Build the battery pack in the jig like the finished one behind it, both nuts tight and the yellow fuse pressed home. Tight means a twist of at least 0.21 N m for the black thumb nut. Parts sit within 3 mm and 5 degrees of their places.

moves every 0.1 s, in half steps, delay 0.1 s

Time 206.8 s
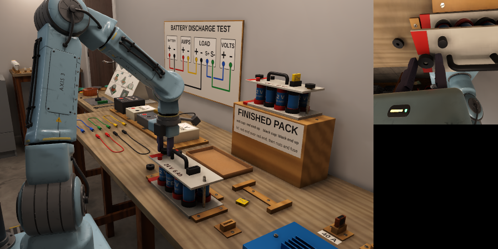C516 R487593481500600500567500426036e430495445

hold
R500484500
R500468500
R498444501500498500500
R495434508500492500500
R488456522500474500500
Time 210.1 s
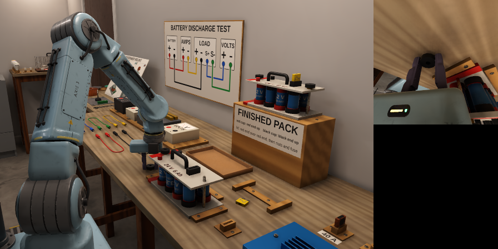C516 R474614503500600500600500504027e433505462

R500472500
R499446498502496499500
R499428496500490500500
R498426482500474500500
R498438471500452500500
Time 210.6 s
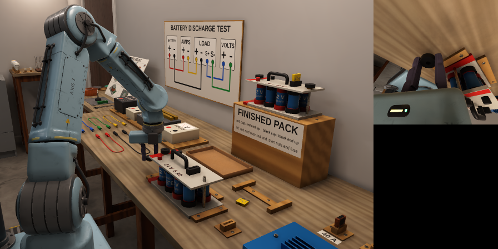C516 R474603502500600501600500507027e431501455

R493450457500430500500
R489460447499414498500
R489464443499408498500
R488464441497406499500
R488466441498408501500
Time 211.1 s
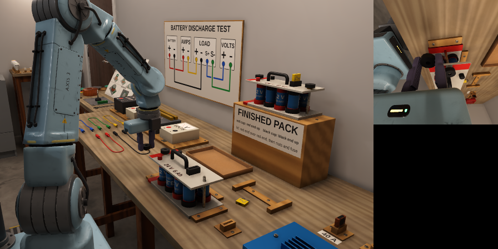C516 R472590490501600501574499568027e435491435

R487470439498406501500
R492474441500406500500
R498480442499408498500
R503488443499406498500
R508494447498406501500
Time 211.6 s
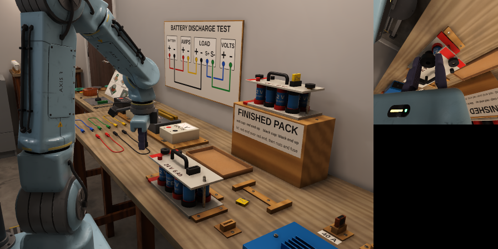C516 R470582474500600501495499600027e437486414

R516500447498408501500
R518504447499410498500
R525504450499412498500
R529502453500414500500
R533504455500418500500
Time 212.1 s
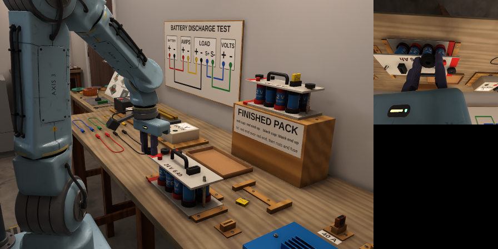C516 R474582460500600500421500561027e437485403

R536504460500420500500
R541504464499422498500e511500491
R546504468499426498500e512500497
R547504469500428500500
R549504473500432500500
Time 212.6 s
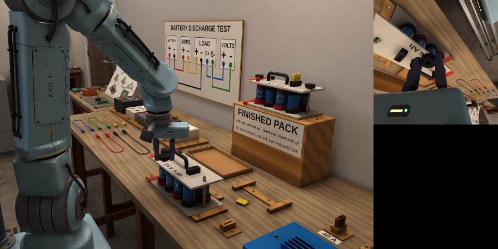C516 R484583449500600500400500492027e439485400

R550502474502436499500
R550502474502436499500
R550502477499438498500
R549502480499438498500
R551504479500438500500
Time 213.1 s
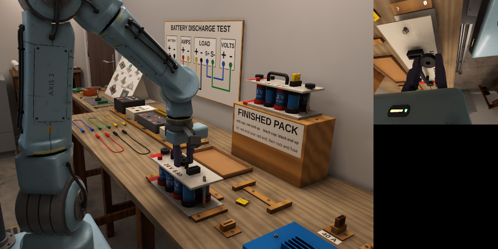C516 R498584442501600501422501437027e441485407

R551506479500440500500
R549508480500440500500
R538512485500454500500
R521516491500474500500
R506516498
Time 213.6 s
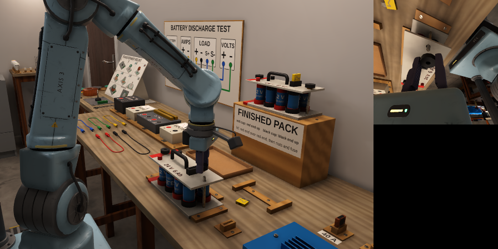C516 R511586437500600500465500406027e446487419

R500512500
hold
hold
hold
R500502500
R500506500
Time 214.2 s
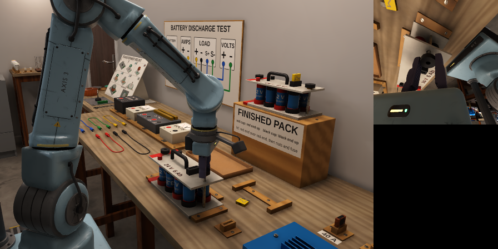C516 R512588436500600500469500405027e448488421

R500508500
R500510500
R500510500
R500512500
R500508500
